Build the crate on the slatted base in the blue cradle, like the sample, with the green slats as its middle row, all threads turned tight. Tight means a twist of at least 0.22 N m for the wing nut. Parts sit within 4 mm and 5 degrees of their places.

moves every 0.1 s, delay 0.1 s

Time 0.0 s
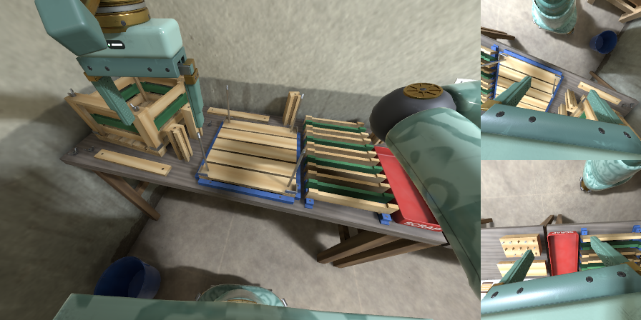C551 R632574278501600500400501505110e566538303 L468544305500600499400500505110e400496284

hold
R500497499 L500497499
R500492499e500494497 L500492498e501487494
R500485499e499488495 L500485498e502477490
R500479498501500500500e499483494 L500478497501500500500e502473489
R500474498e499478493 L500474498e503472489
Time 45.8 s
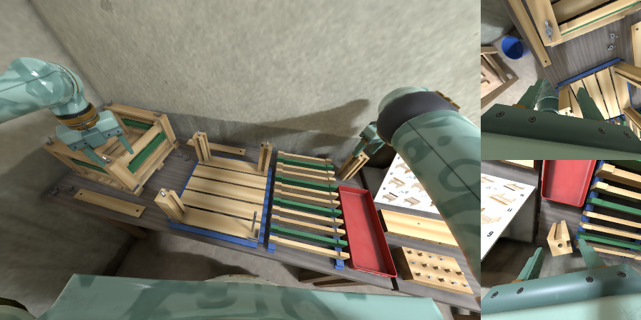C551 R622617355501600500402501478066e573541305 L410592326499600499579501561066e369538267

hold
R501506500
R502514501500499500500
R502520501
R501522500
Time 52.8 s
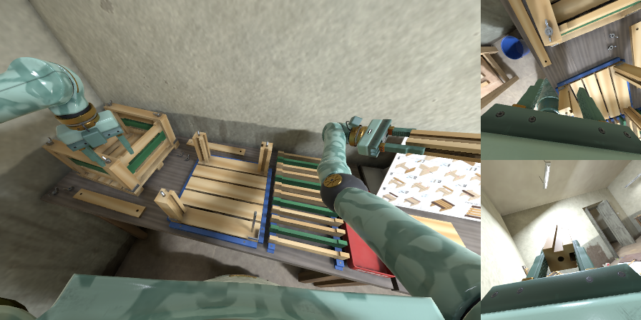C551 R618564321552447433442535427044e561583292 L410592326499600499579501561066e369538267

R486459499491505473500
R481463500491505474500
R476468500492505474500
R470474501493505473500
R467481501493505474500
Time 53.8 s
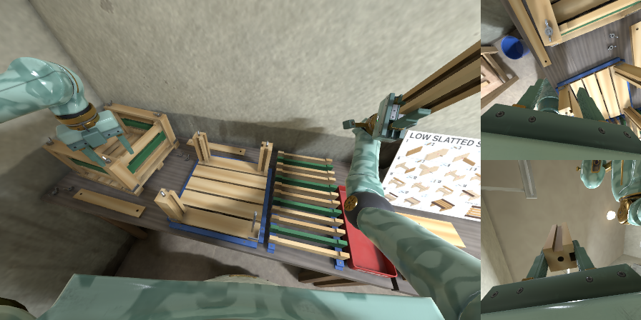C551 R586541323464420451477558422044e578592282 L410592326499600499579501561066e369538267

R460524495498502472500e539504479
R461529493499501473500e537500481
R461531491502500473500e532495486
R459523489508498475500e525488496
R458511489515497479500e515485506
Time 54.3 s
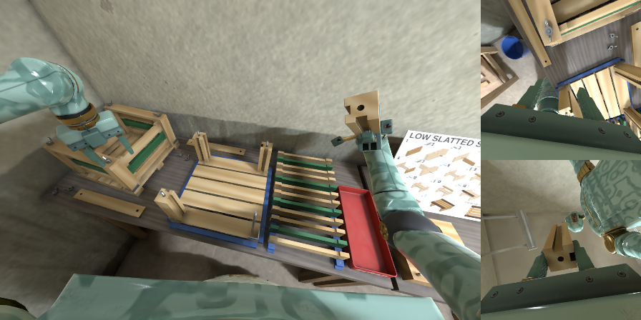C551 R564556319428450452508563422044e596590274 L410592326499600499579501561066e369538267

R458500490521496483500e506482515
R460493490523495486500e503478519
R463490489525494489500e501476520
R468492489525493491500
R470494489525493492500
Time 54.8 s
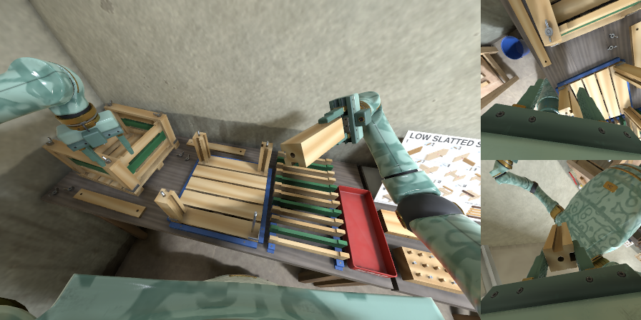C551 R542556314425497434535582456044e598579284 L410592326499600499579501561066e369538267

R472495489525493492500
R475497488525492492500
R479500488525491493500
R482502489525490494500
R484504491524489494500
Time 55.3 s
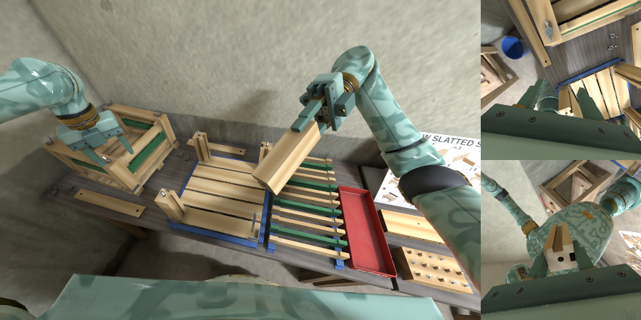C551 R528556308439541432553585505044e595567292 L410592326499600499579501561066e369538267

R487505492524489493500
R490506492524489493500e495481509
R493507493523488494500
R495508495523487494500
R497508497522486493500
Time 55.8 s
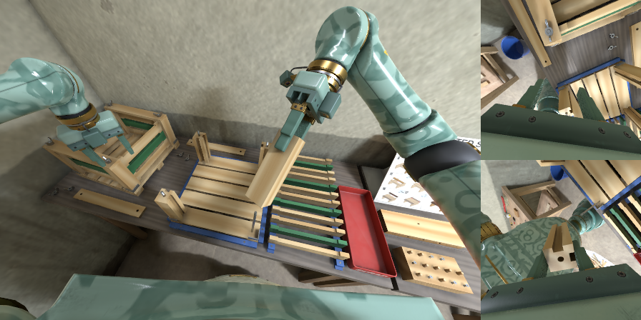C551 R522560304461577449556564553044e593555297 L410592326499600499579501561066e369538267

R499508498522485493500
R501508499521485493500
R504507500521484492500
R505506501520484492500
R504506499519484492500
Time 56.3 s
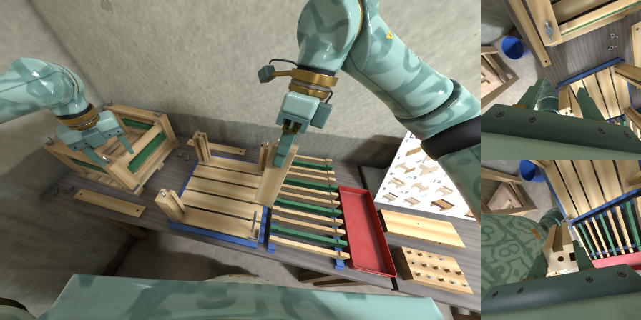C551 R522565304486597478541526587044e593541299 L410592326499600499579501561066e369538267

R496505493516485492500
R486504485513487493500
R478503478508492496500e473496510
R475502476e470506510
R480507481
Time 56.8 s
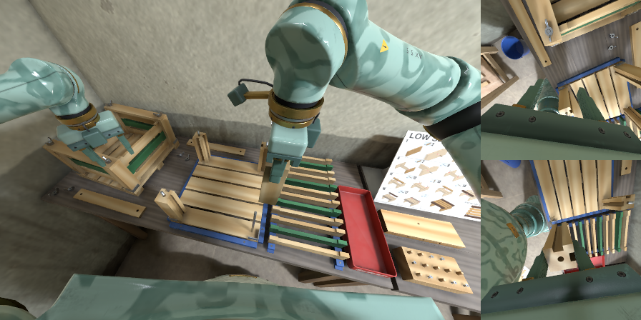C551 R516568297500600501522499598044e582537303 L410592326499600499579501561066e369538267

R488512487
R495511493e496504501
R499508497e502500500
R500503499e502499499
hold
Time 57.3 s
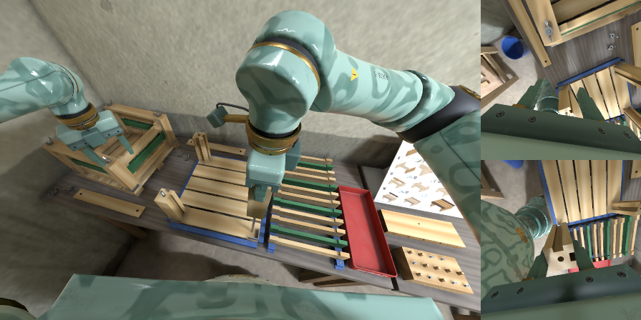C551 R511573292500600500522500597044e579539304 L410592326499600499579501561066e369538267

hold
hold
hold
R500503500
R500508500
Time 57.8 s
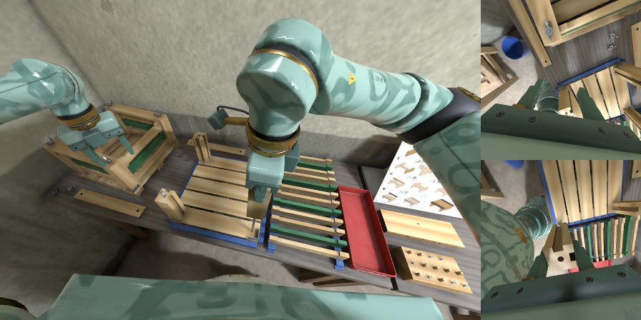C551 R511574292500600500522500597044e579540304 L410592326499600499579501561066e369538267

R500510500
R500510499
R500510499
R500508499
R500504500
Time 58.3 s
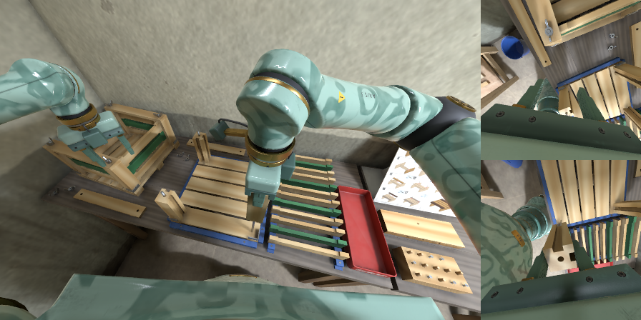C551 R511580292500600500522500597044e580543304 L410592326499600499579501561066e369538267

hold
hold
hold
R500507499
R500517499
R501525499
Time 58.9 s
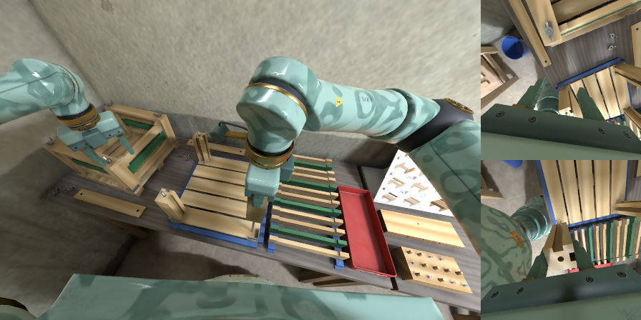C551 R511583292500600500522500597044e580546303 L410592326499600499579501561066e369538267

R501529500
R500531499
R500532499e502524495
R500531500
R500532500
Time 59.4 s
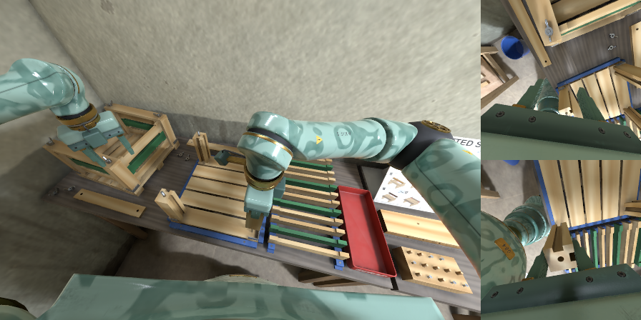C551 R511600292500600500522500597044e582557301 L410592326499600499579501561066e369538267

R500531499
R500531499e502510496
R500528500e502506498
R501524500e501507497
R501517499e501504498
